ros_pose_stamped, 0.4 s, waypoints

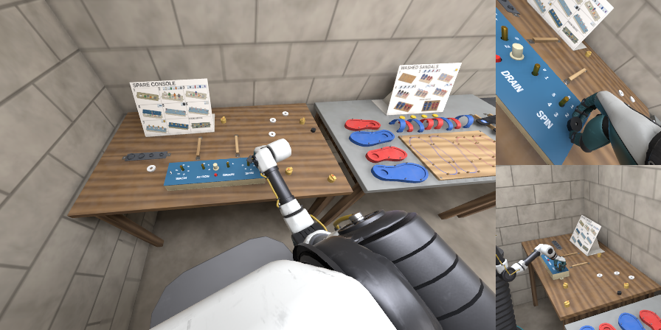R 480 -295 72, -1 1 -100, 100 -7 -1, 21, tips 14 28 124, 23 65 126, 6 64 125, -9 40 60, -21 39 54. Base. Head -25 52. Camera 60 -37 704, 55 -26 -79, -42 -91 0
pose: {position: {x: 0.4803, y: -0.2952, z: 0.0723}, orientation: {x: -0.730, y: -0.684, z: -0.002, w: 0.006}}
gripper: {position: 0.0213}
thumb: {thumb_x: 0.0136, thumb_y: 0.0283, thumb_z: 0.1242}
index: {index_x: 0.0235, index_y: 0.0653, index_z: 0.1258}
middle: {middle_x: 0.0057, middle_y: 0.0639, middle_z: 0.1249}
ring: {ring_x: -0.0095, ring_y: 0.0396, ring_z: 0.0598}
little: {little_x: -0.0207, little_y: 0.0392, little_z: 0.0537}
base: {forward: 0.0000, left: 0.0000, turn_left: 0.000}
head: {pan: -0.438, tilt: 0.909}

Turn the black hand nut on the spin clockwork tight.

pose: {position: {x: 0.4815, y: -0.2947, z: 0.0730}, orientation: {x: -0.955, y: -0.295, z: 0.002, w: 0.004}}
gripper: {position: 0.0064}
thumb: {thumb_x: 0.0173, thumb_y: 0.0463, thumb_z: 0.1190}
index: {index_x: 0.0219, index_y: 0.0546, index_z: 0.1228}
middle: {middle_x: 0.0055, middle_y: 0.0559, middle_z: 0.1219}
ring: {ring_x: -0.0094, ring_y: 0.0406, ring_z: 0.0573}
little: {little_x: -0.0209, little_y: 0.0402, little_z: 0.0514}
base: {forward: -0.0001, left: -0.0001, turn_left: 0.000}
head: {pan: -0.435, tilt: 0.908}
